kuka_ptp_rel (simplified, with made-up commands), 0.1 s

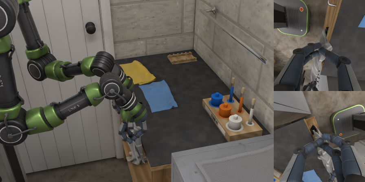R joints 0 -12 124 -9 -74 -166, 433 -238 892, -2 0 -100, -97 25 2, 0, tips 0 3 142, 12 15 144, -12 -2 145. L joints -45 4 107 -29 -84 -135, 430 -56 893, -2 0 -100, 100 7 -2, 0, tips 0 8 142, 12 -3 146, -12 -5 144. Torso joints 658. Base. Camera 277 -1118 1649, 17 83 -53, 97 -22 -5

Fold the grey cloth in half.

; hold
